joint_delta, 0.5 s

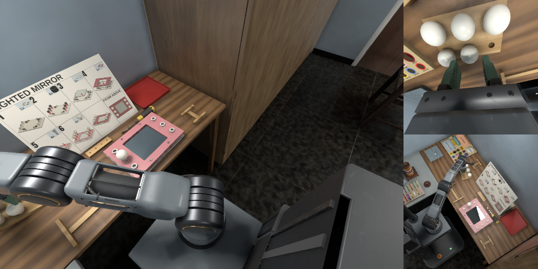R joints -31 61 45 1 74 49, 591 326 870, -1 0 -100, -31 -95 0, 46. Torso joints 435. Base. Head -55 53. Camera -17 106 1454, 35 -50 -80, -82 -57 0

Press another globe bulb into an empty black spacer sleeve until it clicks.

R499519483500499501500 B500500500 E500500
